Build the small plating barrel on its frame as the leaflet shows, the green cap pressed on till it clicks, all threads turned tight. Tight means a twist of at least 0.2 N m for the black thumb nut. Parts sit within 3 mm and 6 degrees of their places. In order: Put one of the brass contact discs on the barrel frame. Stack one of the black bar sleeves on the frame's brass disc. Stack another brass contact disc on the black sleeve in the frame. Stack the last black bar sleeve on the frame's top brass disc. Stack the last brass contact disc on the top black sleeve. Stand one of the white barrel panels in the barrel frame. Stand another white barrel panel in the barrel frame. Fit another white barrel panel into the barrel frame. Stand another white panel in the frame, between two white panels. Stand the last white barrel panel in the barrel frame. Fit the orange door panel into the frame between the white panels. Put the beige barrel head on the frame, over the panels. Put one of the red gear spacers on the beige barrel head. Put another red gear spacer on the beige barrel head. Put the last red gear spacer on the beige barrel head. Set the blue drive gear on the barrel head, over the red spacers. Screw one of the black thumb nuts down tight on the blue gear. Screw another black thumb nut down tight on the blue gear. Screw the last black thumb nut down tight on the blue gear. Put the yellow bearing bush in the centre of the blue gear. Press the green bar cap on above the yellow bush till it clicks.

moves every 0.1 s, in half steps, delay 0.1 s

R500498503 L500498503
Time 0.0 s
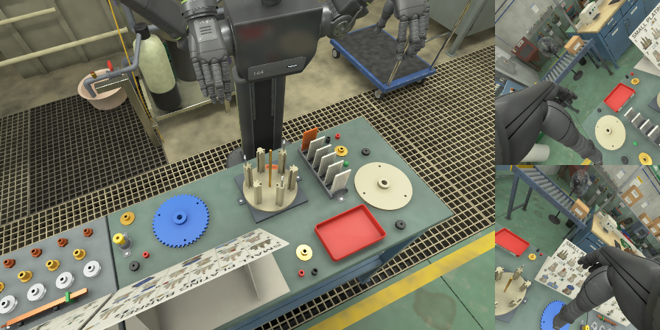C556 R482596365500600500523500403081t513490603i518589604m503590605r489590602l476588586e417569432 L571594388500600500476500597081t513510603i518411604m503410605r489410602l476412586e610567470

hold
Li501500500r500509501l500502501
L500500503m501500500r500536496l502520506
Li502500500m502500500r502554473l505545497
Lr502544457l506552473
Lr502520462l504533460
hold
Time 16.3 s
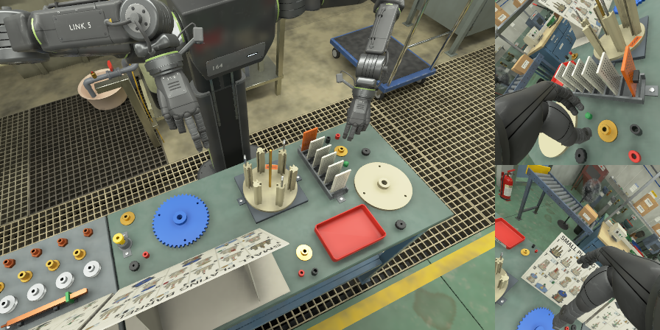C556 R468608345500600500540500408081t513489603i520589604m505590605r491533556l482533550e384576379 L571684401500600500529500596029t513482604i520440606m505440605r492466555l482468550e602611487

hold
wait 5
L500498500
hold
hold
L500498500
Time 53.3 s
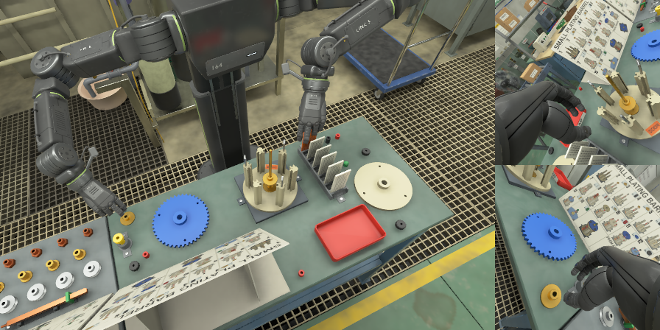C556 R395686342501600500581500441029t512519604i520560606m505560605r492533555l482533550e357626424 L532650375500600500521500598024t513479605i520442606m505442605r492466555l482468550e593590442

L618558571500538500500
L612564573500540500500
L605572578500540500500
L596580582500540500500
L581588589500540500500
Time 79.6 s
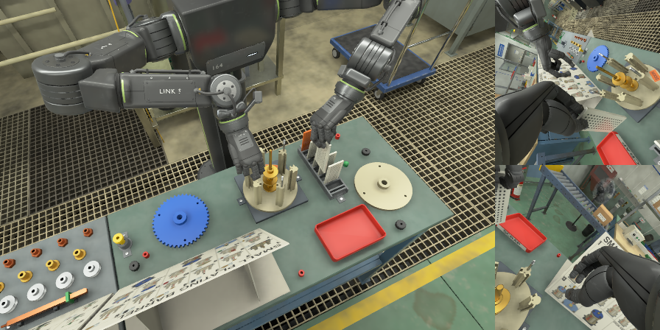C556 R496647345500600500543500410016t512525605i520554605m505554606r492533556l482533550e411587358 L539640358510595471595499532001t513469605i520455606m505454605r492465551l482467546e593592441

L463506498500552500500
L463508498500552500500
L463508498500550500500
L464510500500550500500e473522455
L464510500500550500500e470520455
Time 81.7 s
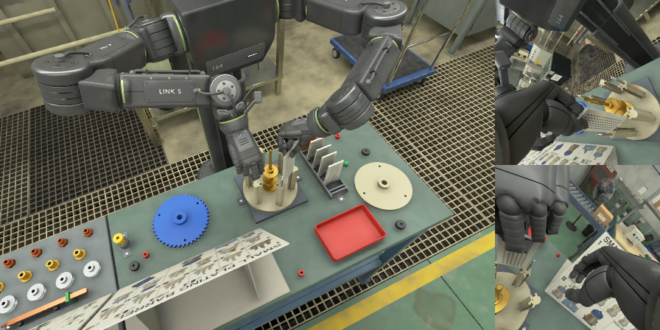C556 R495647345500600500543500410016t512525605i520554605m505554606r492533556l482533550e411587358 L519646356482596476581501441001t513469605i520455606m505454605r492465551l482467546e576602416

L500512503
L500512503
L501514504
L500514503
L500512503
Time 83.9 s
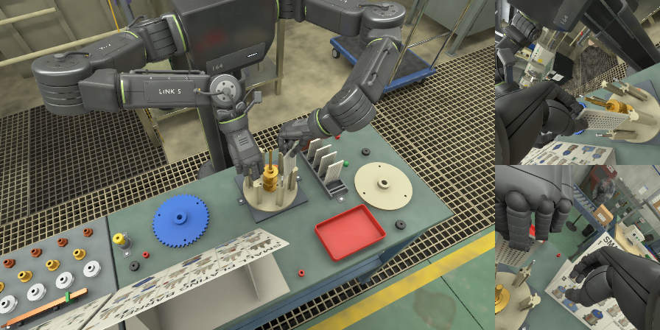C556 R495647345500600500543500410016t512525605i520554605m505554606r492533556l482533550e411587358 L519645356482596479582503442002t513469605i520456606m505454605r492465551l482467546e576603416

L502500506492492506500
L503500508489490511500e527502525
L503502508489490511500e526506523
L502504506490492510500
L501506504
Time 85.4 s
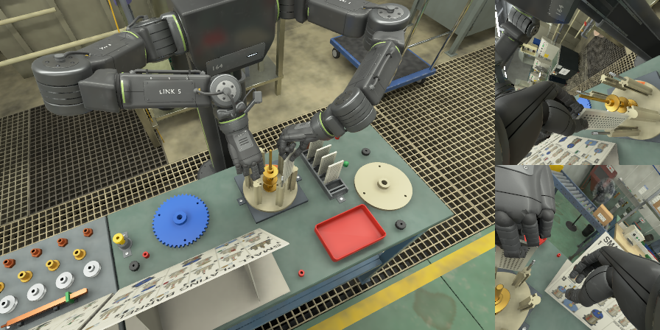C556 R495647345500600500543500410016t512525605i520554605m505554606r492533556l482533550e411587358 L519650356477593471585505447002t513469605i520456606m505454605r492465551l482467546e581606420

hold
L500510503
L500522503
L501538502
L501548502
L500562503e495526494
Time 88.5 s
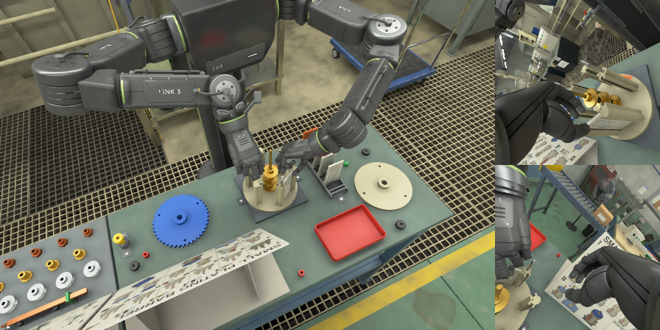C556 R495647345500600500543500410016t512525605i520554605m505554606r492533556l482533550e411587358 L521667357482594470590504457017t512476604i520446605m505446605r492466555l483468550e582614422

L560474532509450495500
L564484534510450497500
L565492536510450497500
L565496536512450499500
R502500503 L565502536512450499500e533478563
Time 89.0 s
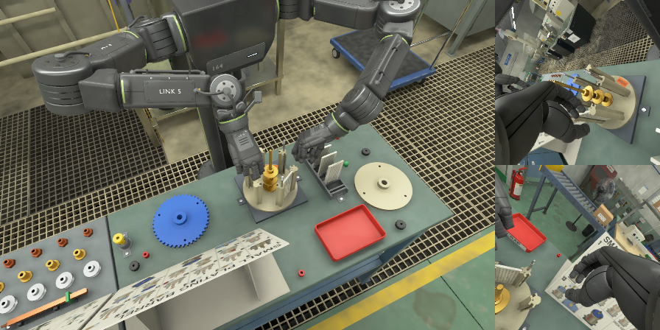C556 R496647345500600500543500410016t512525605i520554605m505554606r492533556l482533550e411587358 L533663363494596472599503490017t513476604i520445605m505446605r492466555l483468550e591607434

R513504507e523486497 L567502534512450499500
R528508514e543476497 L567506534512450499500
R553514522e571476493 L567508534511450501500
R574518531e593484489 L567508534511450501500
R596522539500502500500e621480493 L567510534510450503500
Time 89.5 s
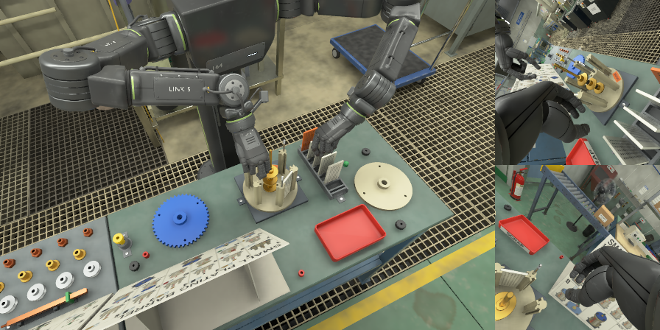C556 R501648347500600500543500410016t512525605i520554605m505554606r492533556l482533550e416584358 L547664370503598479597503524017t513476604i520445605m505446605r492466555l483468550e598603447

R611524546e640478501 L567508534510450503500
R619524550e646486509 L567510534511450504500
R623526552499502498500e647506513 L567510534511450504500
R623528552499502498500e639530514 L567510534511450504500
R622532550499504498500 L564510534511450504500
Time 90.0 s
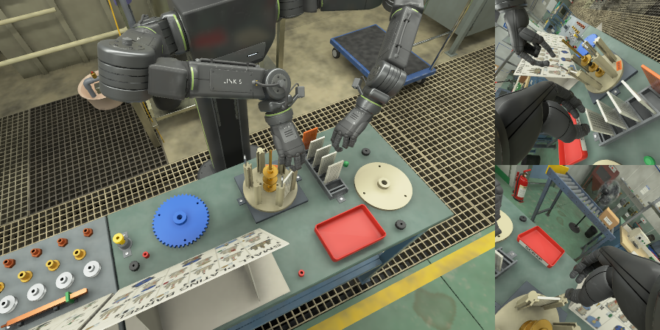C556 R523653356499600500542500409016t512525605i520554605m505554606r492533556l482533550e441581358 L561666377506599488583502556017t513476604i520445605m505446605r492466555l483468550e601601459

R620538551 L566510533509450505500
R616544549 L566510533508450507500
R608550545 L566510533508450507500
R595552541500502497500e593574532 L564510534508450507500e504518555
R574548531e568580523 L563508532508452507500
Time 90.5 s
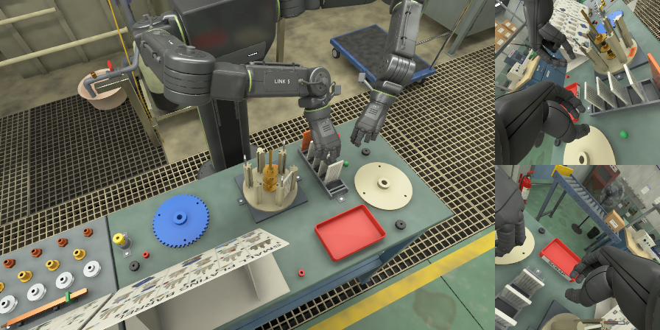C556 R548663365499600500540501409016t512525605i520554605m505554606r492533556l482533550e470592364 L576669384503600496556501583017t513476604i520445605m505446605r492466555l483468550e603602473

R554542524e548578516 L558506529506456505500
R531528514e527556509 L547502525504462505500
R513514507499500498500e514534505 L536500520502470503500
L521498514
L510498507501490502500
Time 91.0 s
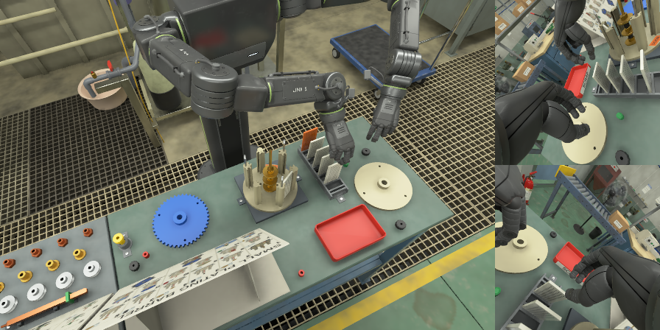C556 R556668369499600500540500408016t512525605i520554605m505554606r492533556l482533550e477602366 L585669388500600499535501594017t513476604i520445605m505446605r492466555l483468550e603604480

hold
hold
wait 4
L496498501
R494498499
L494498499
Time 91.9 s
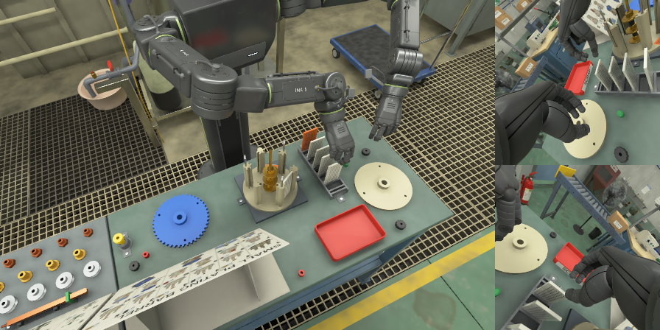C556 R556668368500600500540500408016t512525605i520554605m505554606r492533556l482533550e477603366 L586669389500600500533500595017t513476604i520445605m505446605r492466555l483468550e603605481

hold
L496498501
hold
hold
R500524503e502534499
R502546503e503564498
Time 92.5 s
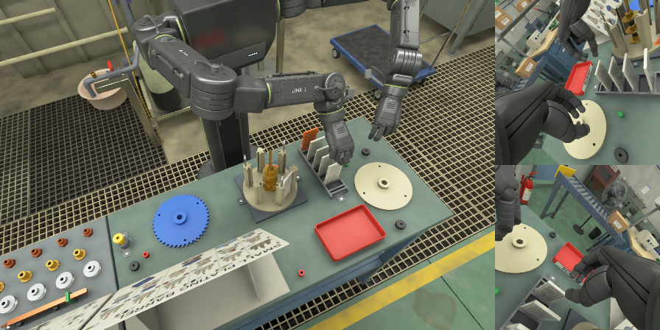C556 R555668368500600500540500408016t512525605i520554605m505554606r492533556l482533550e476603366 L586669389500600500533500594017t513476604i520445605m505446605r492466555l483468550e603605481

R502560503e499584498
R501556502e501580502
R498542501e496562501
R496532501t500503500i500497500m500497500e497550502
R496518501t500506500i500495500m500494500
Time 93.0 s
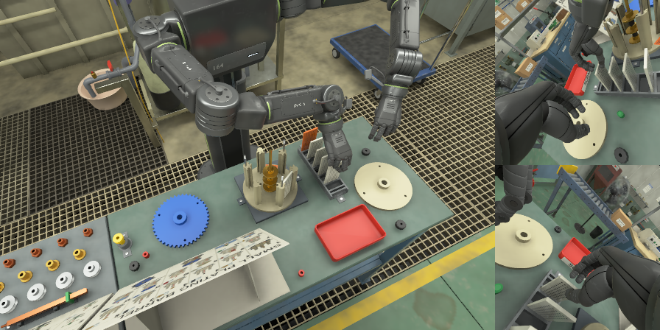C556 R556678368499600500540500408016t512525605i520554605m505554606r492533556l482533550e476615366 L586670389500600500533500594017t513476604i520445605m505446605r492466555l483468550e603605481

R497512502i500495500
Rt500506500i500495500m500494500
Rt500505500i500495500m500494500
Rt500505500i500494500m500494500
Rt500502499m500498499
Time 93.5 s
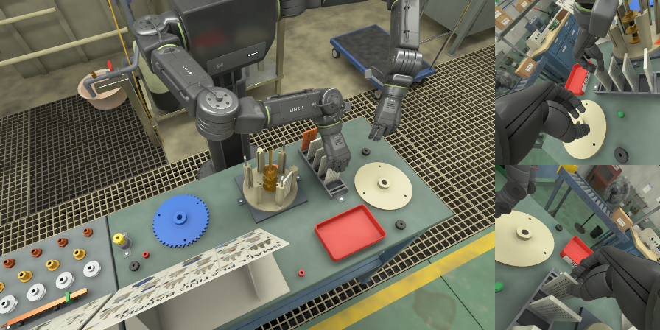C556 R556680369500600500540500408002t512531605i520546606m506546606r492533556l482533550e476619366 L586669389500600500533500594017t513476604i520445605m505446605r492466555l483468550e603604481

Rt501507497i499498499m500498498r500500499l500500499
Rr500500498l501500498
R497496500r500500497
R496480501l501500498e498484497
R496462501e496468495
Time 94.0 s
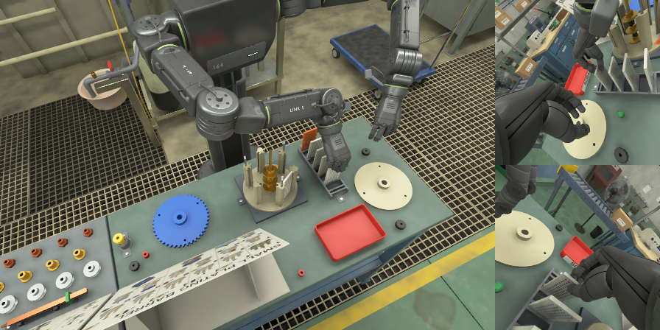C556 R556680369500600500540500408002t513532604i520547606m506546606r492533553l482533549e476619366 L586669389500600500533500594017t513476604i520445605m505446605r492466555l483468550e603604481

R493444498500496500500e494456492
R491434492500490500500t500505499m499497499r500501499l500501499e485450487
R479434479500480500500e466444476 Le499498496
R466438463500470500500e443446466
R452440448500462500500 Le500506497
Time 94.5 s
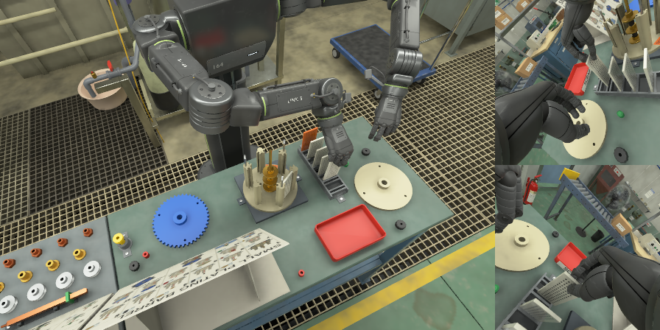C556 R555670367500600500546500411002t512532605i520547606m505546606r492534552l482534547e474611364 L586670389500600500533500594017t513476604i520445605m505446605r492466555l483468550e603604481

R442440438500456500500
R436440433500452500500
R430440433500450500500 L497498502
R427442432500448500500
R426444433500448500500
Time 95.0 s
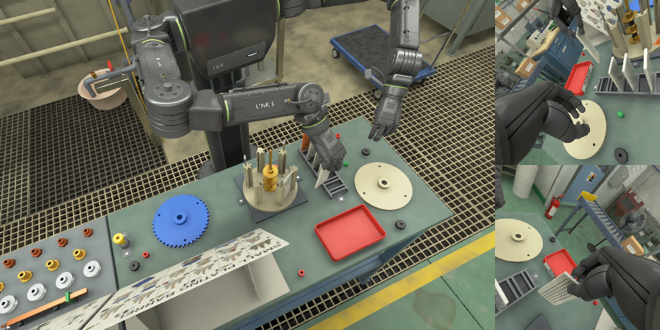C556 R544659354500600500570500429002t512532605i520547606m505546606r492534552l482534547e455603355 L585669389500600500533500594017t513476604i520445605m505446605r492466555l483468550e603605481

R424444435502450499500
R421446437502450499500e400484491
R416448441500450500500
R414448445500450500500
R409450451500448500500
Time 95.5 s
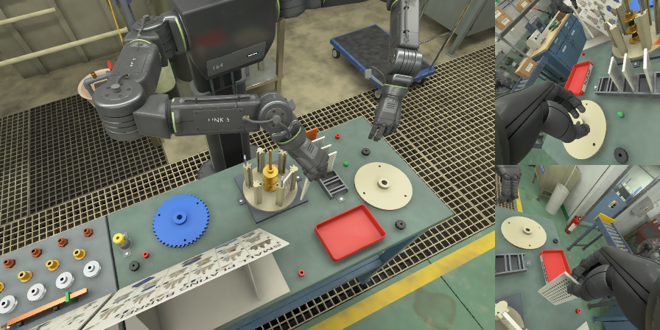C556 R527647341500600500592500460002t512532605i520547606m505546606r492534552l482534547e430599352 L585669389500600500533500594017t513476604i520445605m505446605r492466555l483468550e603605481

R405454459500448500500
R399460477500448500500
R397468494500448500500
R399480523500448500500
R407494546501448502500e426514519
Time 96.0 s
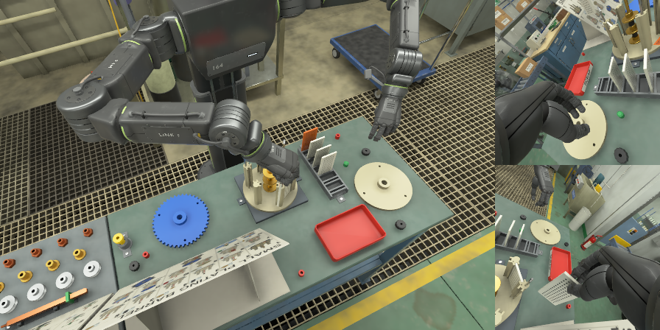C556 R510640336501600499600499490002t512532605i520547606m505546606r492534552l482534547e416601354 L585669389500600500533500594017t513476604i520445605m505446605r492466555l483468550e603605481

R421508571501448502500
R436518584501450502500
R453526589501452502500
R466528587502456503500
R476526577502462503500
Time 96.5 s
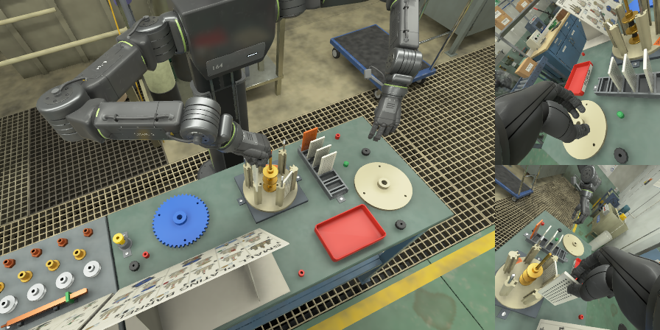C556 R497642349501600499597499524002t512532605i520547606m505546606r492534552l482534547e403605357 L585669389500600500533500594017t513476604i520445605m505446605r492466555l483468550e603605481

R485522562502470503500
R490516543501480502500
hold
hold
hold
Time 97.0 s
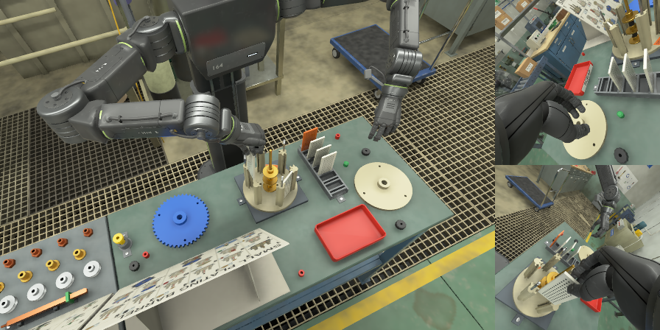C556 R494646359500600500592500539002t512532605i520547606m505546606r492534552l482534547e401607358 L585669389500600500533500594017t513476604i520445605m505446605r492466555l483468550e603605481

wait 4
R500500503
hold
hold
hold
R497500502502496496500
R496502501502494493500
R496504501502494493500
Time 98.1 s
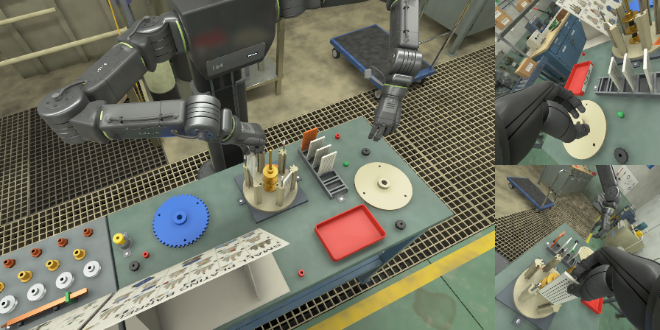C556 R495646359501600500591499541002t512532605i520547606m505546606r492534552l482534547e401608358 L585669389500600500533500594017t513476604i520445605m505446605r492466555l483468550e603605481

R496506501502496496500
R497508502
R498510501
R498512501
R498512501
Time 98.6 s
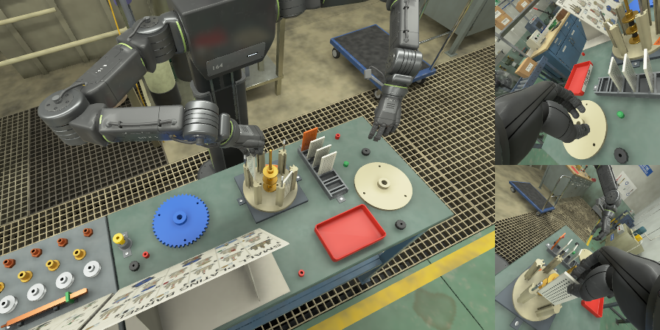C556 R494648359503600502590496543002t512532605i520547606m505546606r492534552l482534547e400609358 L585669389500600500533500594017t513476604i520445605m505446605r492466555l483468550e603605481

R498512501e503496500
R497512502e500496500
Re502500499
hold
hold
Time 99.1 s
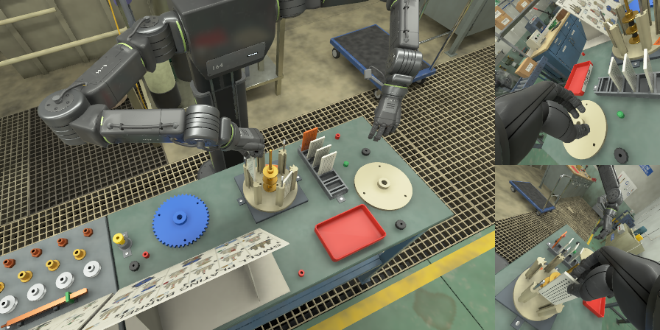C556 R494650359503600502590496543002t512532605i520547606m505546606r492534552l482534547e400609358 L585669389500600500533500594017t513476604i520445605m505446605r492466555l483468550e603605481

R498500501
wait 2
R498510501
R498522501
R498538501
R498548501
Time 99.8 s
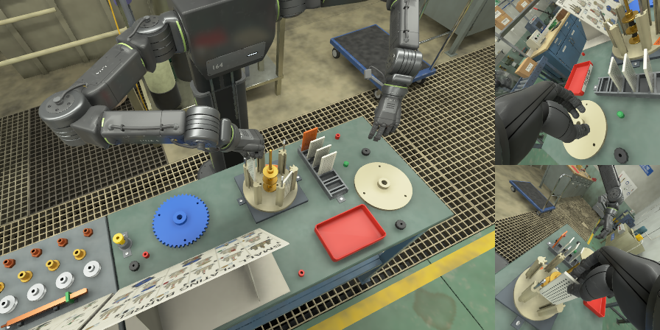C556 R494651359503600502590497543002t512532605i520547606m505546606r492534552l482534547e400610358 L585669389500600500533500594017t513476604i520445605m505446605r492466555l483468550e603605481

R500562503
R497574502
R498582504e503530500
R497584502e507528500
R498572501
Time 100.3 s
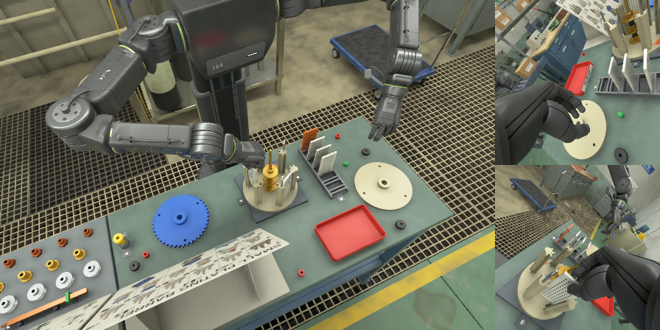C556 R494664359503600502590496543002t512532605i520547606m505546606r492534552l482534547e400615358 L585669389500600500533500594017t513476604i520445605m505446605r492466555l483468550e603605481

R498556501
R498536501
R497524502
R498514501
Rt499504499m500498499r500500499l500500499
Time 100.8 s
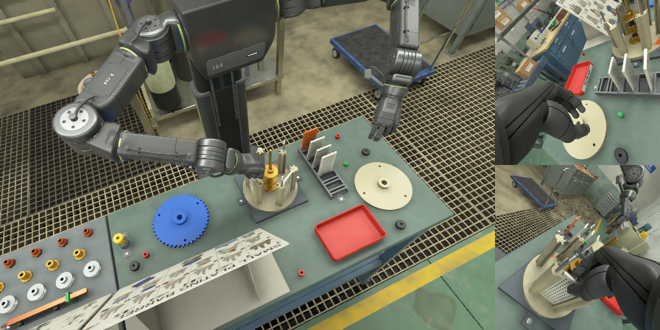C556 R494675359503600502590496543002t512532605i520547606m505546606r492534552l482534547e401619358 L585669389500600500533500594017t513476604i520445605m505446605r492466555l483468550e603605481

R498504501t500501500i500499500m500499500l500500499
Rt500499500i500501500m500501500r500500501l500500501
Ri500502500r500500501l500500501
Rt500498500i500502500m500502500
Rt500497500i500503500m500503500
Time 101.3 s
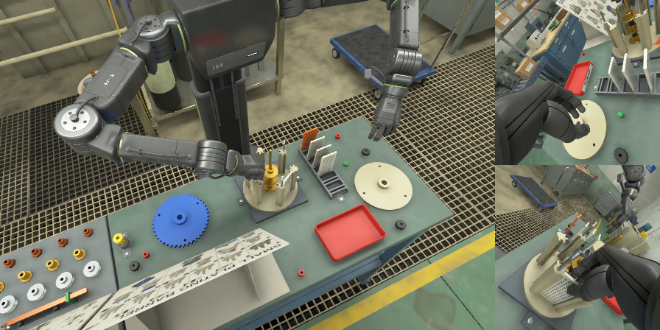C556 R494676359503600502590496543004t512531605i520548606m505547606r492534552l482534547e401620359 L585669389500600500533500594017t513476604i520445605m505446605r492466555l483468550e603605481

R498500501t500495500i500505500m500505500
Ri500504500r500500502l500500501
Rt501498499m500502499l500499502
R498496501i500500499 L496498501
R498484501r500500502l500499502 L489498499502494499500
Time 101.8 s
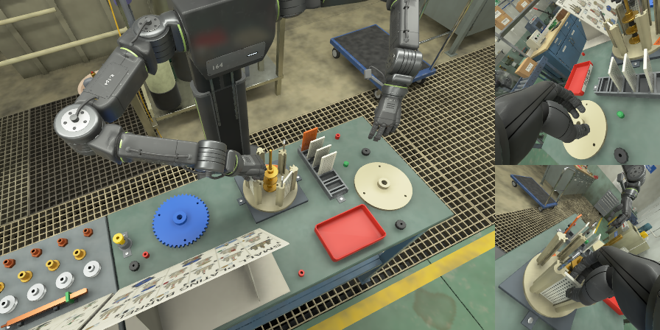C556 R494676359503600502590496543014t512526605i520553606m505552606r492534554l482534548e401620358 L585669389500600500533500594017t513476604i520445605m505446605r492466555l483468550e603605481

R498468501t500498500i500502500m500502500 L478498494502488499500
R495456496 L464498490500478500500
R491452489 L449498483500470500500
R483454468 L436496479500462500500
R472460448 L426496476499456498500
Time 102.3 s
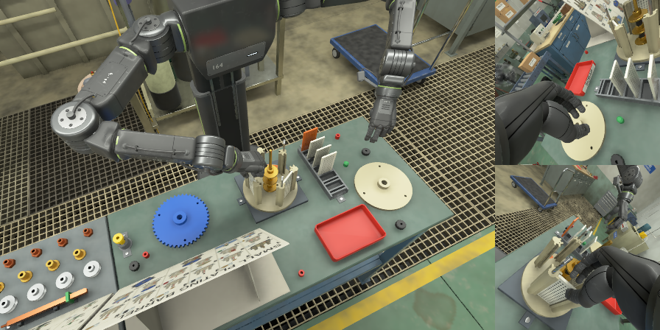C556 R494670358503600502590496542017t513525604i520554606m505554605r492534555l482533550e400617359 L580669387500600501521499598017t513476604i520445605m505446605r492466555l483468550e603603478

R455470431 L421496473499452498500
R441478430 L418494472497450500500
R431490447e462494519 L418494472497448500500
R428502472e456494524 L418494472497448500500
R429512507e446494532 L424496473497450500500
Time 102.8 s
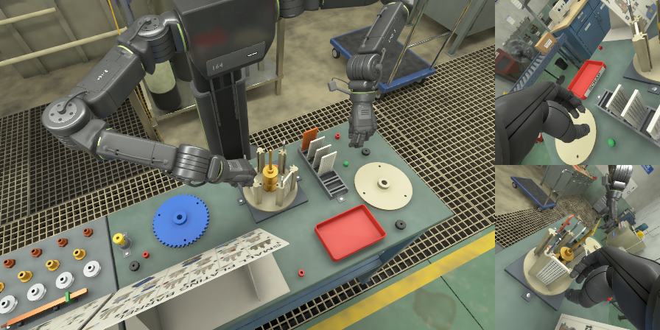C556 R486665347503600502590496543017t513524604i520554606m505554605r492534555l482533550e396616361 L566669382500600501493499600017t513476604i520445605m505446605r492466555l483468550e603602467

R434520533 L429496477498456501500
R445522547 L441496482498464501500
R459520549 L455496487498472501500
R475514537 L471498492498482501500
hold
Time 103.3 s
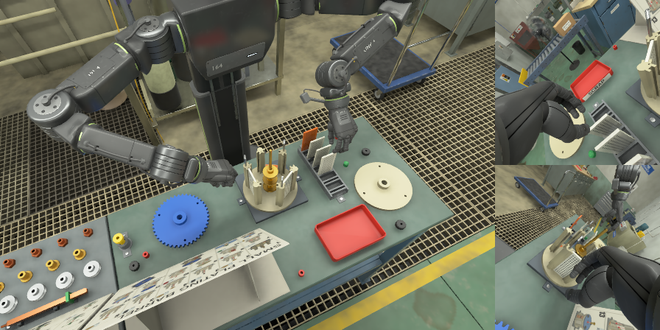C556 R474668351504600501590496542017t513524604i520554606m505554605r492534555l482533550e385616367 L553668377500600500465500594017t513476604i520445605m505446605r492466555l483468550e599602449

R496502511 L494500499500496500500
hold
hold
hold
L500498503
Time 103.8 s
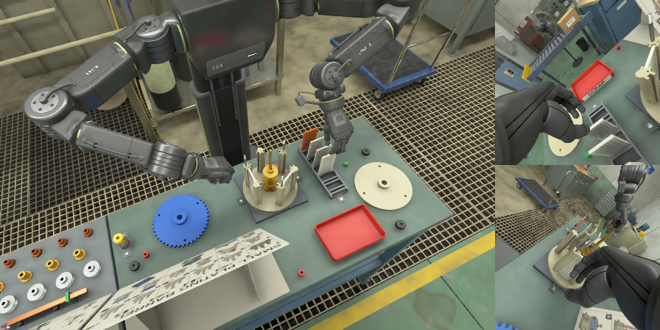C556 R472669353503600502590496543017t513524604i520554606m505554605r492534555l482533550e383616369 L551668376500600500461500592017t513476604i520445605m505446605r492466555l483468550e597603446

hold
R501498502 L502500503
L504500505
hold
L502500503
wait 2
L502522503
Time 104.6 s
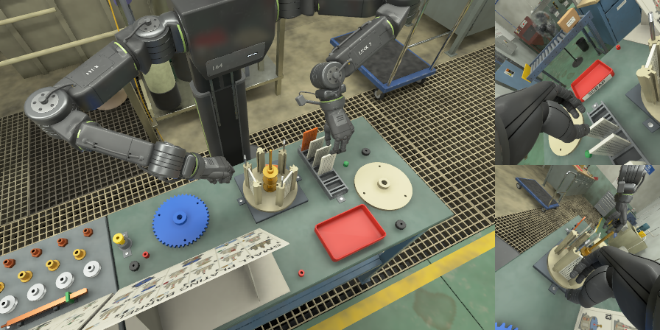C556 R472669353503600502590496543017t513524604i520554606m505554605r492534555l482533550e383616369 L552668377500600500461500592017t513476604i520445605m505446605r492466555l483468550e598603447

L505546504
L506558505
L504556505e497526490
L501542504
L500530503t500497500i500503500m500502500
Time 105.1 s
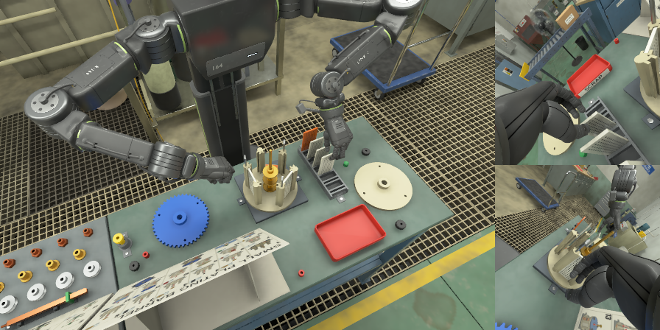C556 R472669353503600502590496543017t513524604i520554606m505554605r492534555l482533550e383616369 L553677377500600500461500592017t513476604i520445605m505446605r492466555l483468550e598607446

L500518503t500495500i500505500m500504500
L500512503i500505500
Lt500496500i499505500m500504500
Lt500496500i499505500m500504500
Lt500496500i500505500m500504500
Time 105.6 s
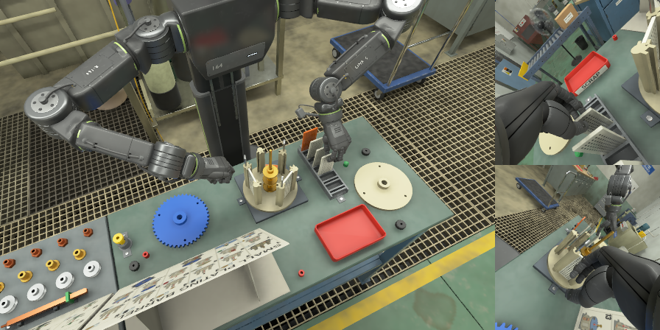C556 R472669353503600502590496543017t513524604i520554606m505554605r492534555l482533550e383616369 L553680377500600500461500592007t513470604i520451606m505451605r492466555l483468550e597609445

Lt500496500i500506500m500504500
Lt500501500i500501500m500504501
Lt500497499i499503499m500501500
L500496503t501494498i499504498m500500499r500500498l500499499
L500482503t501492498i500501499
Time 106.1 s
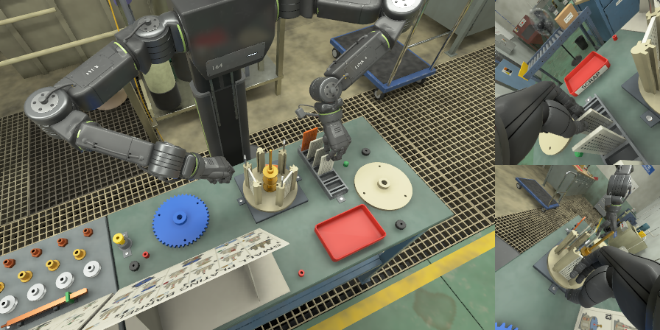C556 R472669353503600502590496543017t513524604i520554606m505554605r492534555l482533550e383616369 L553680377500600500461500592002t512470605i520457606m505455605r492466555l483467549e597609445

L500462503t501493498i500500499m500500499r500500497l500500498
L500432503500498500500i500500499l500500498
L498406501500494500500e500450510
L495380504500488500500i500500499r500499498e492422506
L490366507500484500500e482392503
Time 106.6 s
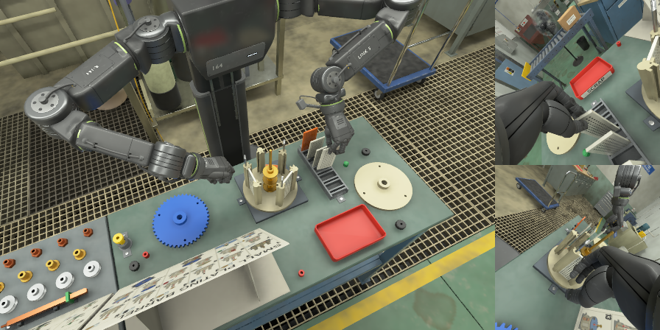C556 R472669353503600502590496543017t513524604i520554606m505554605r492534555l482533550e383616369 L553667377500600500458500591002t512469605i520457606m505453605r492466552l482467547e598602447

L483356511500480500500e470366503
L474354515500478500500e454350505
L460358523502478499500e436342509
L445368530502478499500e419340512
L425390537502478499500e398344508
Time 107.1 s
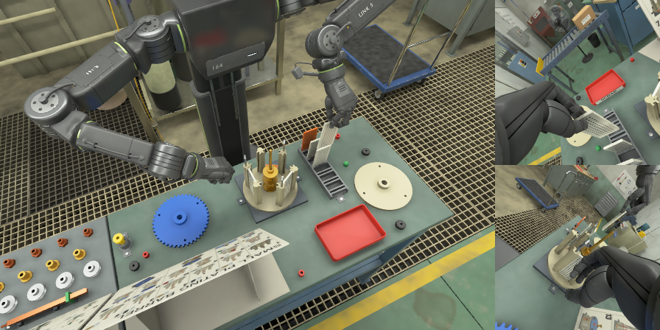C556 R472669353503600502590496543017t513524604i520554606m505554605r492534555l482533550e383616369 L547640380500600500446500584002t512469605i520456606m505453605r492465551l482467547e589574449

L408416541502478499500e385358498
L389452543500478500500e366374480
L375486538502476499500e360402456
L368518529500476500500e347428433
L365542515501476502500e346460415
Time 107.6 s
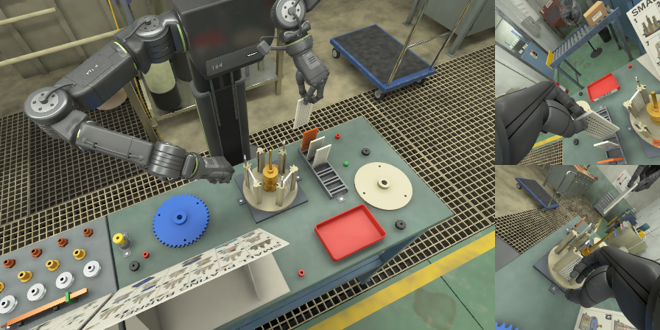C556 R472669353503600502590496543017t513524604i520554606m505554605r492534555l482533550e383616369 L528630386500600500435501576002t512469605i520457606m505453605r492465551l482467547e570553447

L371560496501476502500e347490400
L376568477501478502500t502494498i500500499m500503499l500499499e369526386
L390564456500480500500e408564377
L406554441498482501500e443592380
L430540435498484501500e465588403
